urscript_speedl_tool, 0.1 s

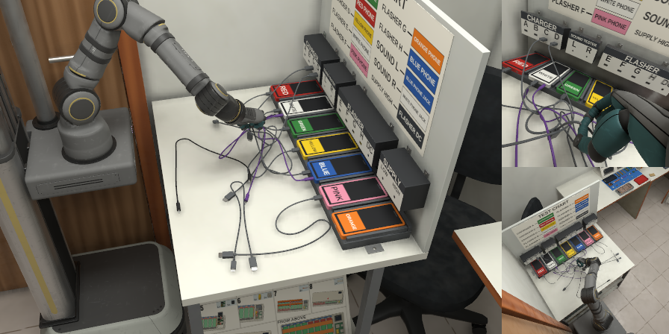R -11 851 1158, -6 91 42, 99 0 15, 0, tips 15 34 90, 17 41 91, 6 38 53. Base. Camera 1760, -1 65 76, 100 1 0

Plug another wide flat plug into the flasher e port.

speedl(in_tool([0.038, 0.004, -0.023, 0.02, 0.48, 0.01]), a=5)
rq_move(255)
set_thumb([0.000, 0.000, 0.000])
set_index([0.000, 0.000, 0.000])
set_middle([0.000, 0.000, 0.000])
set_base([0.000, 0.000, 0.00])
